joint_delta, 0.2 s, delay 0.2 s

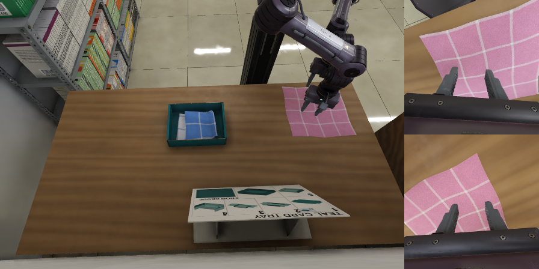R joints 75 5 -108 69 -69 -6 6, 460 3 96, -3 -3 -100, -51 -86 4, 47. L joints -16 10 -34 115 23 -87 -19, 336 75 96, 11 -8 -99, 51 86 -1, 48. Torso joints 878. Base. Camera 907 -510 871, -47 5 -88, 15 99 -2

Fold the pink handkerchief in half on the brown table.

R471528529509494463640504 L467454615494393493317505 B500500500
